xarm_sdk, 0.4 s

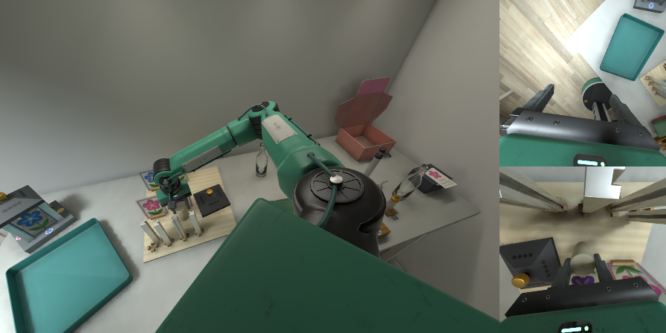R 562 -265 73, 0 1 -100, 45 89 1, 43. L 591 384 462, 0 0 -100, 0 -100 0, 110. Base. Head -57 44. Camera 100 -68 721, 39 -60 -70, -84 -55 0
right.set_servo_cartesian([561.6, -265.3, 72.9, 179.5, -0.4, 153.3])
right.set_gripper_position(334)
left.set_servo_cartesian([590.7, 384.1, 462.1, 179.9, 0.1, 0.0])
left.set_gripper_position(850)
base.move(0.0, 0.0, 0.0)
head.move(-56.9, 44.4)

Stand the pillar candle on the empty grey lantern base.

right.set_servo_cartesian([562.3, -265.1, 135.7, 179.5, -0.4, 153.3])
right.set_gripper_position(260)
left.set_servo_cartesian([590.8, 383.8, 462.3, 179.8, 0.1, 0.0])
base.move(0.1, 0.1, 0.0)
